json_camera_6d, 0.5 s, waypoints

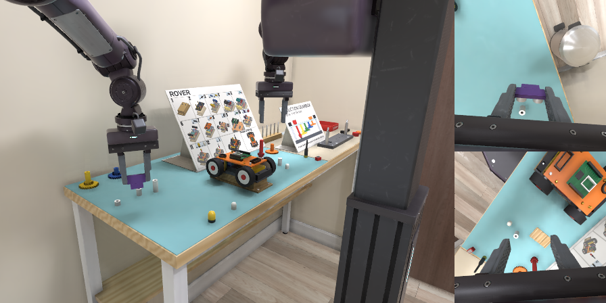R 149 -107 979, -1 96 29, -100 2 -9, 61. L -222 63 725, -1 95 30, -92 11 -37, 43. Base. Camera 364, 1 -96 -29
{"right": {"position": [0.149, -0.107, 0.979], "rotation": [0.090, 0.290, -0.953, -0.996, 0.021, -0.088], "gripper": 0.061}, "left": {"position": [-0.222, 0.063, 0.725], "rotation": [0.383, 0.280, -0.880, -0.924, 0.106, -0.368], "gripper": 0.043}, "base": [0.000, 0.000, 0.000]}

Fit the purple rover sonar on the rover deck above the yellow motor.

{"right": {"position": [0.149, -0.106, 0.980], "rotation": [0.090, 0.289, -0.953, -0.996, 0.020, -0.088], "gripper": 0.061}, "left": {"position": [-0.140, 0.010, 0.745], "rotation": [-0.501, 0.248, -0.829, -0.865, -0.156, 0.476], "gripper": 0.032}, "base": [0.000, 0.000, 0.000]}
